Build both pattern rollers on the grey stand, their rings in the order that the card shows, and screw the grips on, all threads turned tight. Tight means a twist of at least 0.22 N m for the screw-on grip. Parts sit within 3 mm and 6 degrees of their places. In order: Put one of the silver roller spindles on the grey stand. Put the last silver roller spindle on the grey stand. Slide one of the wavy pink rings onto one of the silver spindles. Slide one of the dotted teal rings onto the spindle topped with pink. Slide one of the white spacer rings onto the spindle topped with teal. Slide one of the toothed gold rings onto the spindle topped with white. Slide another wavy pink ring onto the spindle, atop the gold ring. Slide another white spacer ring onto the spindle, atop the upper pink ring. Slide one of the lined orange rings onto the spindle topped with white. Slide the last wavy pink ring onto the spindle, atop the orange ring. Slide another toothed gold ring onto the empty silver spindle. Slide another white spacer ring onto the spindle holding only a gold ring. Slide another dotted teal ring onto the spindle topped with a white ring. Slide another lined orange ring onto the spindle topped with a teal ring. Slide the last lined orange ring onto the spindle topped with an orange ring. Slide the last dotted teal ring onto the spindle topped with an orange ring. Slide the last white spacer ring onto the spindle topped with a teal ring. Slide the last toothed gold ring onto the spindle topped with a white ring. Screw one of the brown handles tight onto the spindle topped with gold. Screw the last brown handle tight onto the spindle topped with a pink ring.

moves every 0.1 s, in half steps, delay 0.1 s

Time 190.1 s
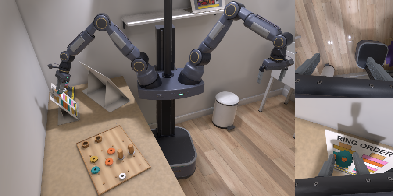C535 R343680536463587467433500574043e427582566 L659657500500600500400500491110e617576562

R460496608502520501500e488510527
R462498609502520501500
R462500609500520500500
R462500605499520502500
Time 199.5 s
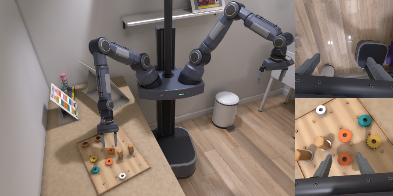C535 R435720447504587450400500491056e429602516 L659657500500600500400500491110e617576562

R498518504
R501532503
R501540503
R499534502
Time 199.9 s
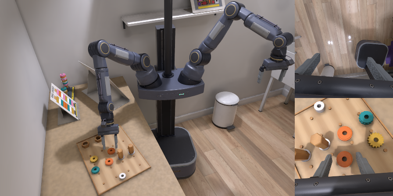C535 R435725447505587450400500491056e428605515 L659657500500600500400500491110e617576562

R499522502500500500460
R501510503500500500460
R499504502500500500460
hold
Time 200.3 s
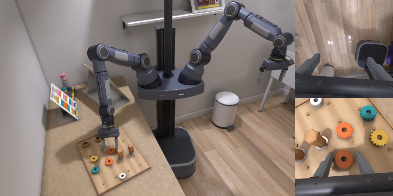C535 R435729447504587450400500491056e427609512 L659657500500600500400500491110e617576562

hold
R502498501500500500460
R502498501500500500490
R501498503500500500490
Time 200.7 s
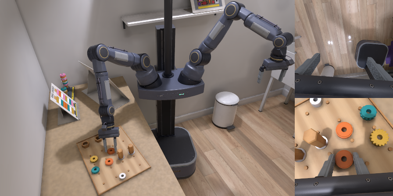C535 R435730447505587451400500491042e427609512 L659657500500600500400500491110e617576562

R499498502500500500490
hold
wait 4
R501486503
R498472504
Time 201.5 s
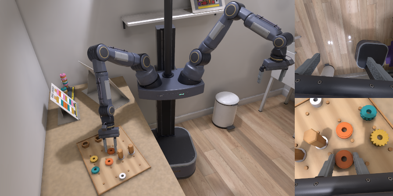C535 R435729447505587451400500491042e427609512 L659657500500600500400500491110e617576562

R486460513499504502500
R471456525500510500500
R447454540500516500500
R428456554500520500500
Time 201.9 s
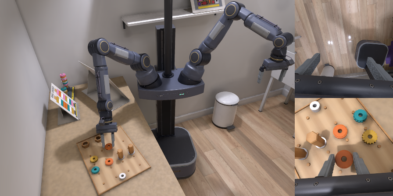C535 R431721450502587450400500496042e428603517 L659657500500600500400500491110e617576562

R414458563500522500500
R416460564500520500500
R416462564500520500500
R415462566500522500500
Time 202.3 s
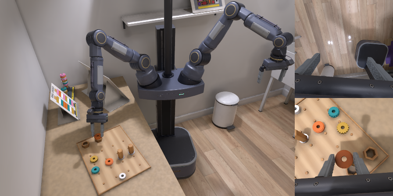C535 R414713463494587451401500511042e423596531 L659657500500600500400500491110e617576562

R419464568500522500500
R418462569500520500500
R418460572500520500500
R420460573500522500500
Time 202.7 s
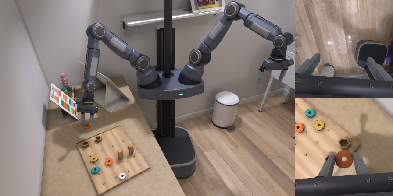C535 R396705477487587452404500527042e421591545 L659657500500600500400500491110e617576562

R425462573500522500500
R425462576500520500500
R427462577500520500500e508486557
R429462578500522500500
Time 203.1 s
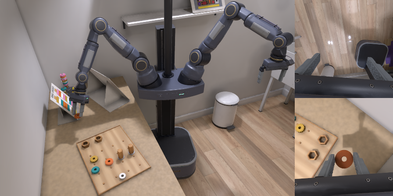C535 R380697493480587455409500541042e422586558 L659657500500600500400500491110e617576562

R435466574500520500500
R445468564499516502500
R455474560500514500500
R455474562500514500500
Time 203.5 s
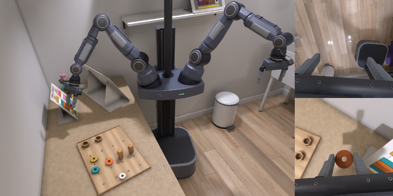C535 R367690507474587458415500553042e425584566 L659657500500600500400500491110e617576562

R448474572500518500500
R441470584500520500500
R441474593500522500500
R442476596500522500500
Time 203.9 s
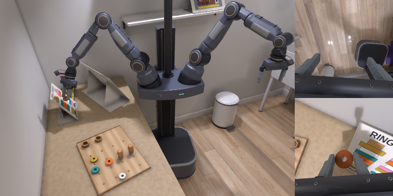C535 R356685523469587461423500563042e427582570 L659657500500600500400500491110e617576562

R444480597500522500500e501500503
R445484598500522500500e497502496
R446486601501522503500e492506498
R448490601502520501500e486510504
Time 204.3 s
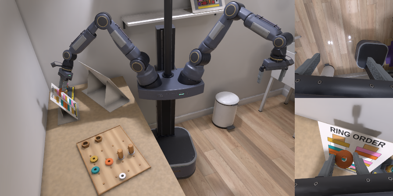C535 R344681543463587467434501575042e428582572 L659657500500600500400500491110e617576562

R453494602500520500500e481514506
R454496603500522500500e479518509
R454500603500522500500e476522515
R456502604500522500500e473526513
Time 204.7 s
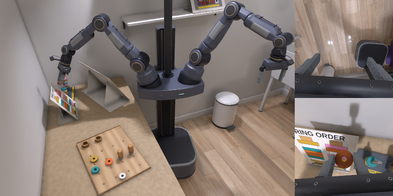C535 R334680564458587473446500584042e424585573 L659657500500600500400500491110e617576562

R459506598501522503500
R465510583501518503500
R475514559500514500500
R486516535500510500500
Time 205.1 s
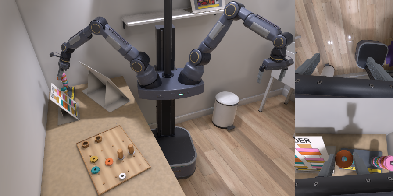C535 R326682583455587479459500591042e418591577 L659657500500600500400500491110e617576562

R494510515
R500502504
hold
hold
hold
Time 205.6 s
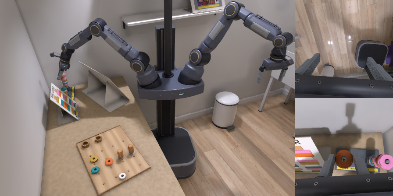C535 R324683586454587481462500592042e416593578 L659657500500600500400500491110e617576562

hold
R503500499500502500500
hold
R501498498500500500500
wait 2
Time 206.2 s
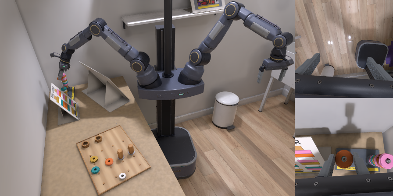C535 R325684586454587481462500593042e416593578 L659657500500600500400500491110e617576562

hold
R504510502
R504524502
R504538502
R502546501
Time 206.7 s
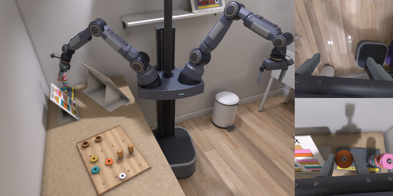C535 R325686586454587481462500592042e416594578 L659657500500600500400500491110e617576562

R502562501
R502572501
R502558501
R499538502500500500514
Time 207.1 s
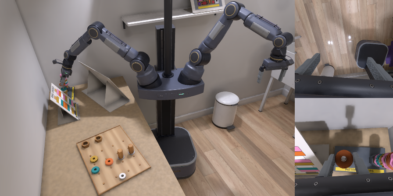C535 R325699586454587481462500592042e411599581 L659657500500600500400500491110e617576562

R500518500
hold
R502500501
hold
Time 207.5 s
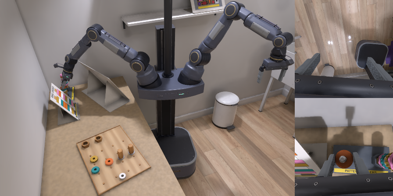C535 R325704586454587481462500592046e409602582 L659657500500600500400500491110e617576562

hold
hold
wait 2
R502486501
R502468501
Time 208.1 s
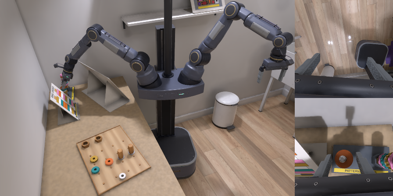C535 R325704586454587481462500592056e409602582 L659657500500600500400500491110e617576562

R502438501
R502416496
R506400485e539450478
R512402468500498500497
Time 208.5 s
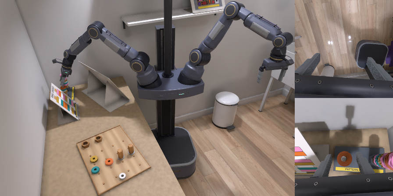C535 R325693586454587481462500592056e413596579 L659657500500600500400500491110e617576562

R524418442500490500500
R534438416500480500500
R539468401500476500500
R541488397500476500500
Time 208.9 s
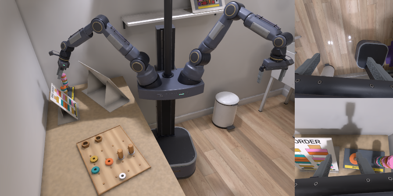C535 R330675574455587478455500590054e422586573 L659657500500600500400500491110e617576562

R543498394498476499500
R543500394498476499500
R546502393500476500500
R549506392500476500500
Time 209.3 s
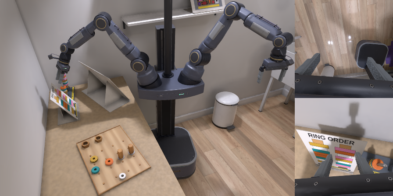C535 R338674552460587470441500581053e428582567 L659657500500600500400500491110e617576562

R548508397500478500500
R549512399500478500500e506494492
R553514401498478499500
R554518404498476499500
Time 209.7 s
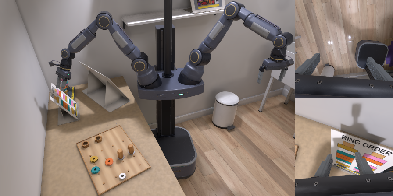C535 R348676530465587464428499570053e431579564 L659657500500600500400500491110e617576562

R556522403500476500500
R557526406500478500500
R558526413500478500500
R551524425498482499500
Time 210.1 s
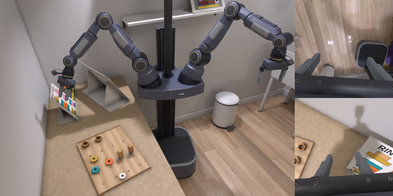C535 R360681509472587459417500556053e430580561 L659657500500600500400500491110e617576562

R547524434498484499500
R543522441500484500500
R550524436500482500500
R562530422500480500500
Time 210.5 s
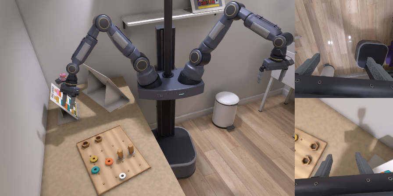C535 R370686494477587456411500546053e428582557 L659657500500600500400500491110e617576562

R568534419500478500500
R571534418500478500500e481524463
R573534419498476499500e483526459
R575534420498476499500e490526451
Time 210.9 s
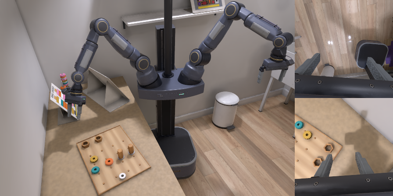C535 R384693477484587453405500531053e425586549 L659657500500600500400500491110e617576562

R576534421500478500500e496526444
R578534426500478500500e500526441
R579532429500478500500e503526440
R582534428498476499500e506530438
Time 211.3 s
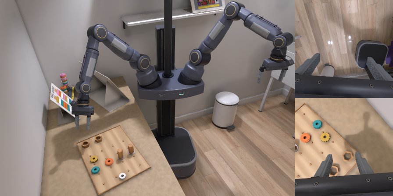C535 R399701461492587451401500515053e424591538 L659657500500600500400500491110e617576562

R581534430498478499500e511532438
R581532430500478500500e515532438
R583532429499478502500
R580534431499478502500
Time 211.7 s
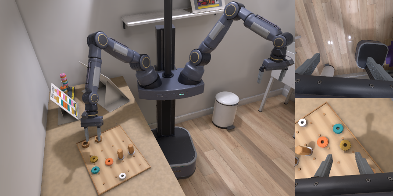C535 R417708445501587450400500498053e426598524 L659657500500600500400500491110e617576562

R574538438500478500500
R564538448500480500500
R547532464498484499500
R526524482498490499500
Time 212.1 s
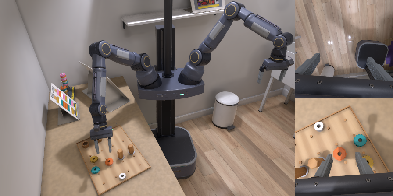C535 R432717431508587451401500483053e430606511 L659657500500600500400500491110e617576562

R507512495
hold
hold
hold
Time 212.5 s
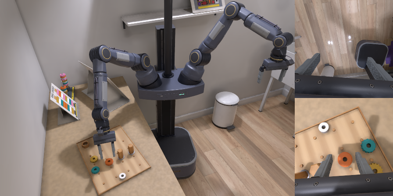C535 R436720429511587451402500478053e430610509 L659657500500600500400500491110e617576562

hold
hold
R500498504
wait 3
R499506502
R498518499
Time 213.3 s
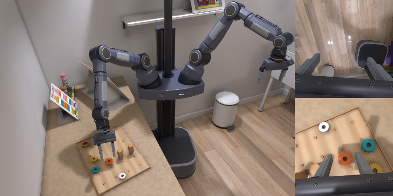C535 R436720429511587451402500479053e430610509 L659657500500600500400500491110e617576562

R498532499
R499540502
R499534502
R499522502500500500460
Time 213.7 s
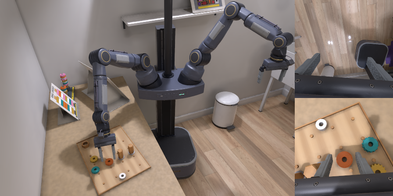C535 R435726429511587451402500478053e429615507 L659657500500600500400500491110e617576562

R501510503500500500460
R501504503500500500460
R499500502500500500460
R499500502500500500490
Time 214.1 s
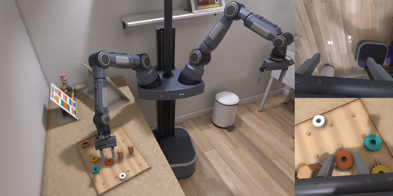C535 R435729429511587451402500478043e428617506 L659657500500600500400500491110e617576562

R499500502500500500490
R499500502500500500490
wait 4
R499486502
R498472504
R487460511500504500500
R472456528500510500500
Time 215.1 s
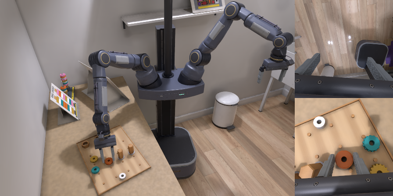C535 R435727429511587451402500479043e428615507 L659657500500600500400500491110e617576562

R449454545500516500500
R430456563500520500500
R419460570500522500500
R421464571500522500500
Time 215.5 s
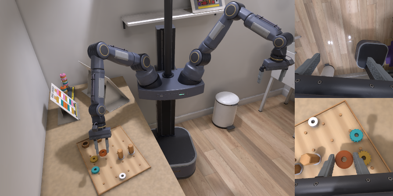C535 R425718437506587451401500489043e426606515 L659657500500600500400500491110e617576562

R418464572500522500500
R417464574500522500500
R418464577500522500500e482472568
R420464577500522500500e485472567
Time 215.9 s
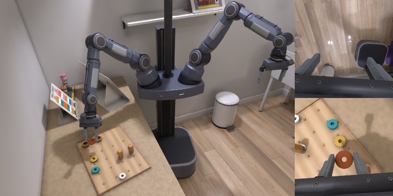C535 R408711452498587450400500505043e422598529 L659657500500600500400500491110e617576562

R423464577500522500500e491474563
R425464576500522500500e497474560
R424464582500522500500
R429462582500522500500
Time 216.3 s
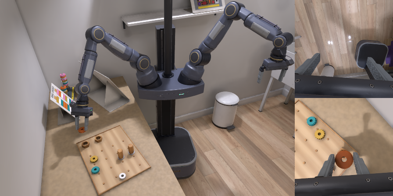C535 R392703468490587451402500521043e420593543 L659657500500600500400500491110e617576562

R430464585500522500500
R433464582500522500500
R433464582500522500500
R439464581500520500500
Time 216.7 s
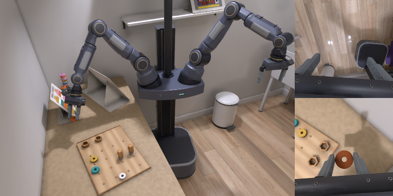C535 R377696485482587453407500536043e422588554 L659657500500600500400500491110e617576562

R452472569500516500500
R458476562500516500500
R456476565500516500500e509490525
R449472579502518501500e510490528
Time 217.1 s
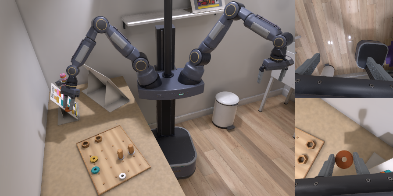C535 R366690500476587456412501548043e425584560 L659657500500600500400500491110e617576562

R445472591500520500500
R445474595500522500500
R445476600500524500500
R446480601500522500500
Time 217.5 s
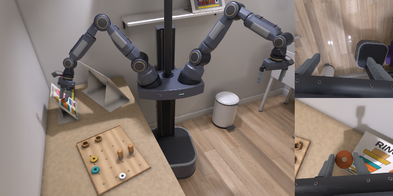C535 R355684517470587460420500560043e427582565 L659657500500600500400500491110e617576562

R448484601500522500500
R450488607502522501500
R452490606502522501500
R456492604500522500500e489510528
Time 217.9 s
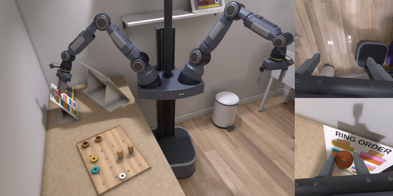C535 R344681539464587466431500573043e426583569 L659657500500600500400500491110e617576562

R456494608499524502500e487514529
R457498611499524502500e483516518
R458500609500522500500
R461502604500522500500
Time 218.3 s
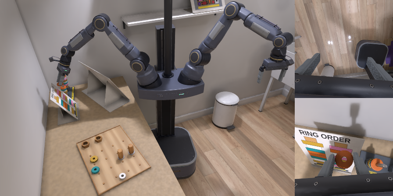C535 R334680561458587472444500583043e424585574 L659657500500600500400500491110e617576562

R462506600502522501500e476526512
R468510590502520501500e474526511
R477514560500516500500
R487516536500512500500
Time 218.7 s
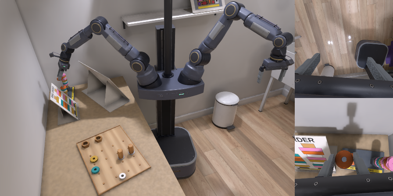C535 R326681582455587479457500590043e418591577 L659657500500600500400500491110e617576562

R496512516
R500502504
hold
hold
hold
